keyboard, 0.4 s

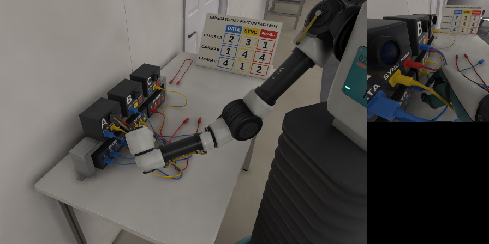R -188 686 744, -50 83 26, 44 -1 90, 9, tips 15 30 124, 15 63 125, 6 44 74, -10 40 66, -21 39 59. Base. Camera 722, 0 62 79, 100 -1 0

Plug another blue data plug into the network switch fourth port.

> f4 w2
